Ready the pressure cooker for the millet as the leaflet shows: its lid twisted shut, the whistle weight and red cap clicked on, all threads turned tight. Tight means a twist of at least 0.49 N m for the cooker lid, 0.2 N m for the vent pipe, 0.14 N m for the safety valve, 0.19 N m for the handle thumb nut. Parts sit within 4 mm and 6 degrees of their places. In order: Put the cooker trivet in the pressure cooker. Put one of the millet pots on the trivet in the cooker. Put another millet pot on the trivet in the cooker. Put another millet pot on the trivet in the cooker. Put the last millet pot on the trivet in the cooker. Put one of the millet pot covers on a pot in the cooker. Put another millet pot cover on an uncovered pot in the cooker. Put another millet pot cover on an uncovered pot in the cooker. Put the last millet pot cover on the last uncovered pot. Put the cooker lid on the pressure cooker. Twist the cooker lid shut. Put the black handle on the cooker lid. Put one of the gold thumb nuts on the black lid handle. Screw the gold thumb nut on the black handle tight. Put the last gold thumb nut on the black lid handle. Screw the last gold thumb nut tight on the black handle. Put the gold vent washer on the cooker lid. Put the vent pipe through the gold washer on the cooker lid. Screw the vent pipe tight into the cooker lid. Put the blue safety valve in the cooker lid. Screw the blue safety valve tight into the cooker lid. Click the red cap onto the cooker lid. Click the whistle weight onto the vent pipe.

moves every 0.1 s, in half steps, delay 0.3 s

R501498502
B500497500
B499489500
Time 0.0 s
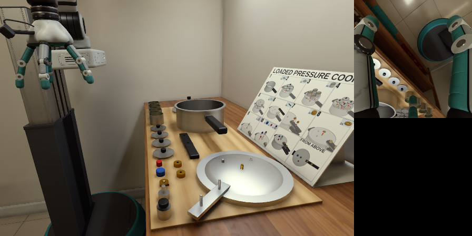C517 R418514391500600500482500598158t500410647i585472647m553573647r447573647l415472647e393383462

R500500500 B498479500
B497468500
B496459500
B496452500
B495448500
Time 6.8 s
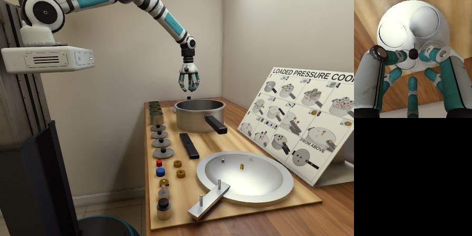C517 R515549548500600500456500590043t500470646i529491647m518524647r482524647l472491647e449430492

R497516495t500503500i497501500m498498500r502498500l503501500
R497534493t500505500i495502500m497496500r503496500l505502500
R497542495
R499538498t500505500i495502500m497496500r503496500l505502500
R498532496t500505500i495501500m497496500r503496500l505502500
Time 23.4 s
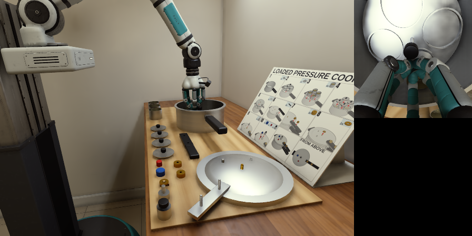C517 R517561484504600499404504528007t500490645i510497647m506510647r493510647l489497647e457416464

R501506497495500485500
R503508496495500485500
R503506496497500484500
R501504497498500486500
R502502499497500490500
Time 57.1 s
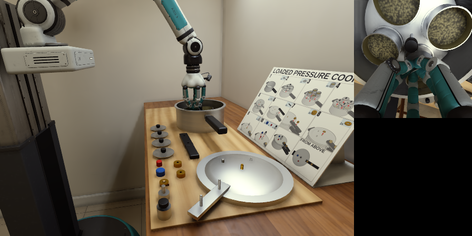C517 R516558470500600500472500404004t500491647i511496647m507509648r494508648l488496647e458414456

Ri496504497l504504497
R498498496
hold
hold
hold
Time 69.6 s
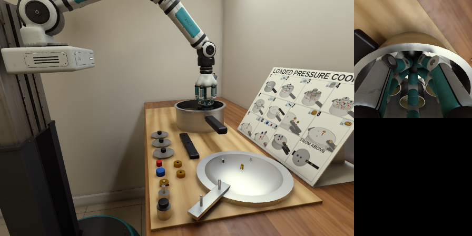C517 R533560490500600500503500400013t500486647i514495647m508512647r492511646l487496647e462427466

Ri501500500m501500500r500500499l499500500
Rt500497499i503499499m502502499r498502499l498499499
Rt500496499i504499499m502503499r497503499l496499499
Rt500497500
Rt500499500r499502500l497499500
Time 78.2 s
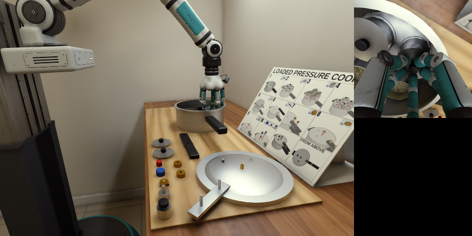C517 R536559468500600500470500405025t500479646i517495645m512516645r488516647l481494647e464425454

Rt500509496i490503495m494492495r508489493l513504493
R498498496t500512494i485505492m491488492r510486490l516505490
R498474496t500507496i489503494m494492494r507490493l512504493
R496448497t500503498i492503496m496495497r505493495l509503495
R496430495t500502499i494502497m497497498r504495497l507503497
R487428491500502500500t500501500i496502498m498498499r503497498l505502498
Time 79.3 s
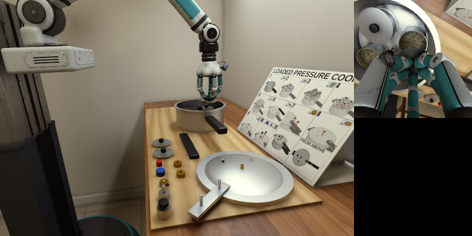C517 R528545462501600500462500407015t500484644i515495644m510513644r491512645l486495645e456410451

R397522419500532500500t500497500i503499500m502503500r498502500l497499500
R400536421499532503500t500497500r498503500l497499500
R406548423499530503500t500496501i504498501m502503501r497505501l494498501
R412558427500528500500t500495502i505498502m502503503r497505502l494498502
R418558435500526500500m502503503r497504502
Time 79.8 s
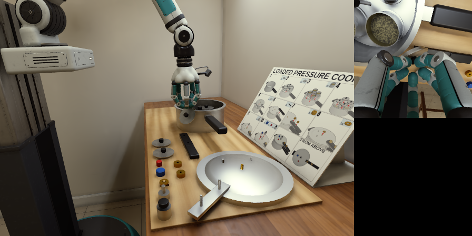C517 R502550441501600500437501422020t500482644i517494644m511515643r490514644l484495645e448401440

R434546450498520501500t500496501i504499501m502503502r498503501l496499501
R454532464498514501500t500498501
R475516481m501502500
R489506492500502500500
hold
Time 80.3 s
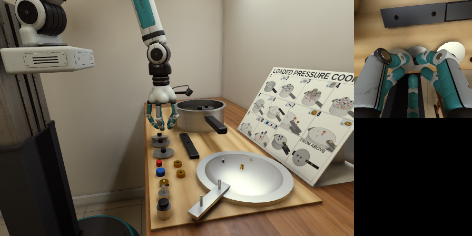C517 R483564426500600500422500437032t500476646i523492646m514519646r486519646l477493646e451404430

hold
hold
R498524501t500503500i498501500m498498500r501498500l503501500
R498548501t500502499i499501499m499498499r501499499l502501499
R498550501t500506498i493502497m495493497r504494497l508503497
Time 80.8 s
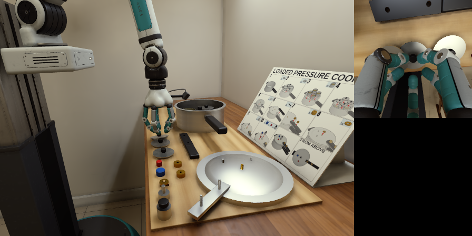C517 R482565425500600500422500438033t500476647i524492646m515520646r486520646l476492646e452405429

R497534499t500502500i499500500m499499500r501499500l502501500
R497518499t500503501i498500501m499498501r501498501l503501501
Rt500502501i500500502m499499502
Rt500504500i498501501r501498501l498499503
Rt500505500i497501500m497496500r502497500l494497503
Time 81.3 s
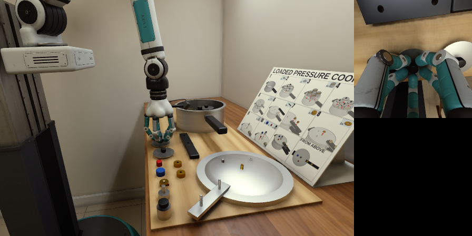C517 R482574425500600500422500438025t500480646i520493645m512517646r488517645l485496643e458412429

Rt500505500i496502500m497496500r503496500
R496506497t500505500i496501500m498497500r500501500l493497504
Rt500505500i496501501m500500499r500501500
Rt500505500i496501500
Rt500505500i495502500
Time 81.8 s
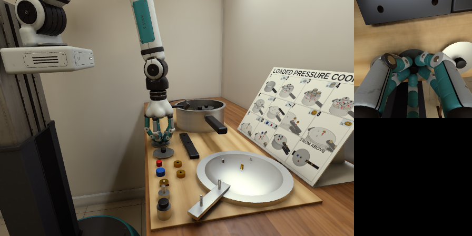C517 R482574425500600500422500438018t500486647i517495646m510514647r488516647l486496643e458413428

Rt500499500i494502500
hold
R496504500i494502499
R497484499i492503501
R498458501t500503499i492502498m498498499r503496498l496498502
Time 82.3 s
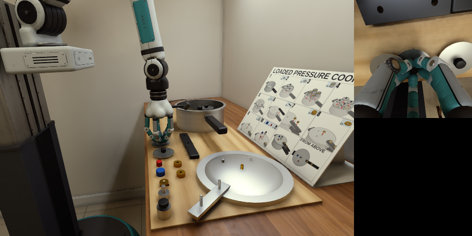C517 R482574425500600500422500438017t500489647i512496648m511515646r488517647l486496643e458413428

R503438512t500508496i488504491m494492495r507490494l506501497
R509428529t500513493i482505485m490486491r511485490l515504492
R521430554t500512493i482504486m490486491r510486491l515505492
R534434575t500500501i497498503m502500502r497504504l496499503
R541438587t500501502i497498503m501499502r497504505l497499504
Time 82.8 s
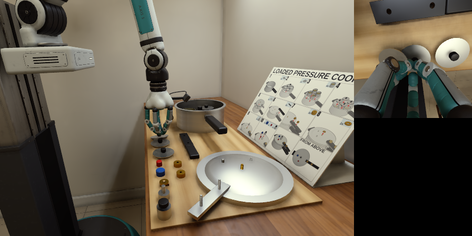C517 R483563428500600500422500438006t500492645i506501646m507512644r493509643l487496643e451404432

R542442588m500498502r498503505l498500504
R542454593t500506500m498496500r501499502l502501502
R545468598m497494500r502497501l504501501
R547486602m497493499r503495500l506502500
R548496601m496493498r504495499l507502499
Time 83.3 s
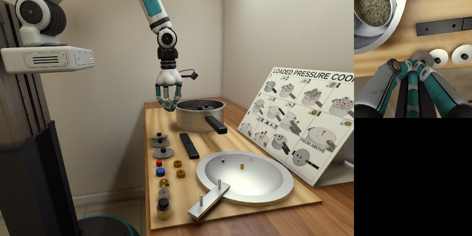C517 R494547450500600499422500438009t500491648i508500650m508513648r492511647l486495647e443396445

R548500599t500504497i495500498m494491500r505493501l508502499
R544500596m494491500l510503500
R535500578t500507495i491502496m494491494r505494495l509503495
R525500557i490502496m494490491r505494493
R514500529i491503496
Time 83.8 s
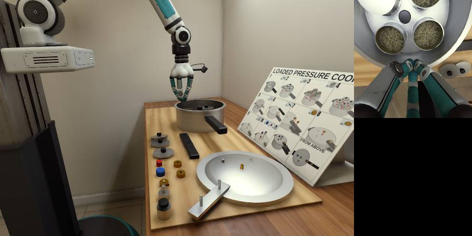C517 R507546478500600499422499438006t500491649i508499651m507512652r494508651l489496650e447402459

R504498509
Rm494491494l507503495
R499498498m493490494
Ri492503496
Rt500506497
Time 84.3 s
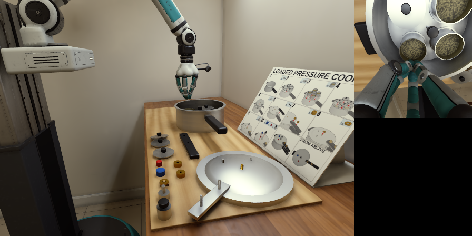C517 R511546486500600500422500438004t500492648i507500650m506512650r495507648l489496648e449405463

R497498495t500505497i493503496m493490494l507503496
R487498473t500500498i498501498m495494495r502498497l503502497
R474500446t500489499i509498499m501501497r496506499l494499498
R457502414t500482499i519495498m505507497r492512499l487497499
R445502391t500483499i521495499m505508498r492512500l487497499
R439506378i514496498m505506499l491497500
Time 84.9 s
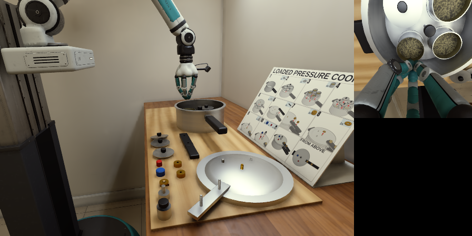C517 R508546481500600500422500438007t500489647i508500650m506513649r494508647l487496647e448404460

R439510376t500497500i506497499m504504500
R440526380i501498499
R442542384m502501500r499501500
R445556389t500501500i499499500
R449560398i499499500m501500500
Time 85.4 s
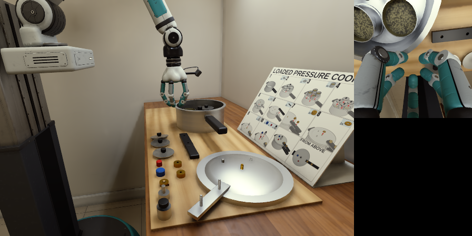C517 R492551447500600500422501438034t500473646i525494647m512520646r486520647l476493646e445397445

R458552418t500501500m501500500
R470536441m501500500
R483518468t500501500i499499499m501500500
R491506486m501500500
hold
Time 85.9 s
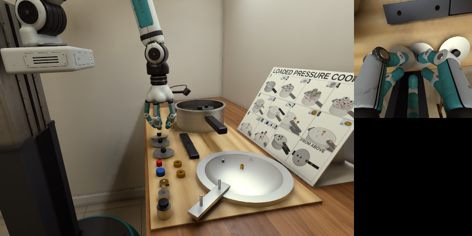C517 R482563427500600500422500438034t500474646i525493647m514520646r486520647l476493646e451404431

hold
hold
R497524499t500502500i498500500m498498500r502497500l503500500
R497550499t500504500i496501500m497496500r503496500l504501500
R497552499500502500500t500504500r503496500l504501500
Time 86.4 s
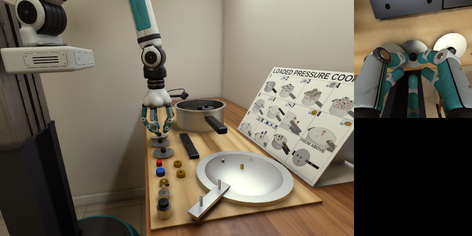C517 R481564425500600500422500438034t500475646i524493646m514520646r486520647l476493646e451404429

R499536498t500504500i496501500m497496500r503495500l505501500
R497518499t500504500i496501500m497496500r503495500l505501500
Rt500504500i496501500m497496500r503495500l502500502
R497508499t500505500i496502500m497495500r504495500l499500503
Rt500505500i496502500m497495500r501499499l493498503
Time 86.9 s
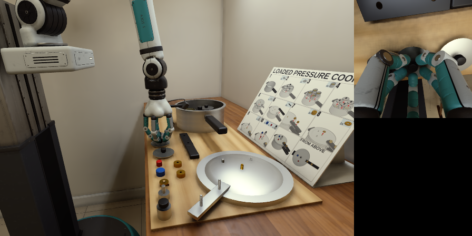C517 R481574425500600500421500438022t500480646i519494646m511515647r489515647l485495644e457412428

Rt500504500i496502500m500499499
Rt500505500i495501500m500500499
R497502499t500501500i499500499m497496498r502497499l495499503
R497480499t500505497i493502495m493490495r507491495l502501500
R498456501t500509494i487504491m489485490r511485490l509502496
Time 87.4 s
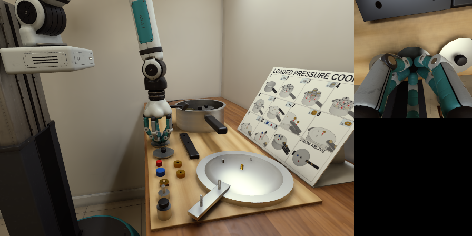C517 R481574425500600500421500438015t500486647i514496647m510513647r490513647l487496643e457412428

R504436513t500513492i484506490m488484489r513484488l513504493
R513428532i487505492m490487490
R527430556m491488491
R537436578t500498502i503499503m501501502r500502502l495499504
R542440588t500500502i501500503m500499502r501501502l497500504
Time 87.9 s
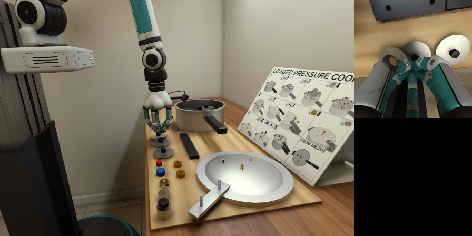C517 R482562428501600500421500438002t500490644i509497643m505507644r494506644l490496642e450403432

R543442590t500502502m499499502r501500502
R545454594t500505500i497501501m497496501r503497501l501501502
R547470597t500506499i495502500m495494501r504496500l503501501
R548486601t500507499r505494501l504502500
R548496601i492503501l506502499
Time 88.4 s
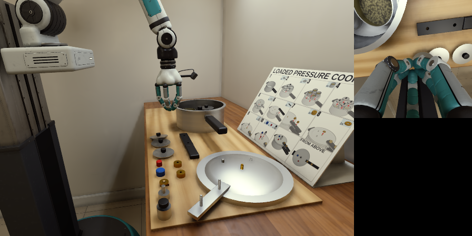C517 R495547454500600499421500438006t500489648i511496647m506508649r493508648l487495647e443396446

R548502599l507502499
R546502596r505495498l508502500
R537500578l509503501
R526498554t500508496i489503495m493490495r507492495l508503496
R513498527r507491495l507503493
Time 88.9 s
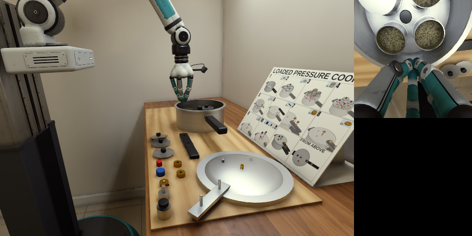C517 R507546478500600499421499438004t500490649i510497652m506509652r494508651l489496649e447403459

R503498507i490503496
Rr506492496
Ri490503495m493490495r506492495
Rt500507496
Rm492490494r506492495
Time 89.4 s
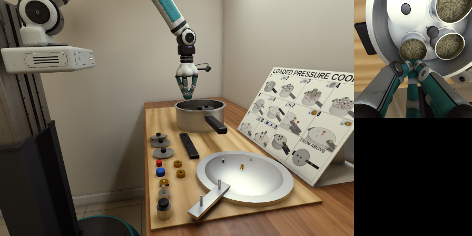C517 R511546486500600500421500438003t500491649i509498652m506509652r494507651l488496648e449405463

Rm492490494r506492495
R497498495t500507496i491503495
R488500475t500502497i496502497m496495498r503496497l503502497
R475500448t500491498i507499498m504505499r496506498l494499498
R459502413t500484498i516496496m510512497r489516499l488497498
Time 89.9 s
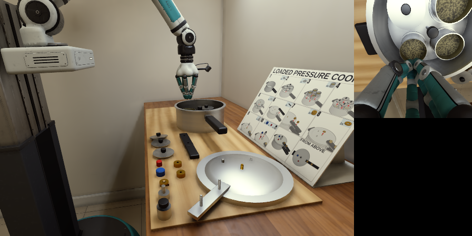C517 R511546486500600500421500438001t500491649i510497651m504507651r493506651l488495649e449405463

R445502391t500484499i516496496m512515498r490514496l488497499
R439506378t500490500m509511497r493511497l491498500
R440510376i506498499
R442526379r500502500l499500500
R442542384r501501500
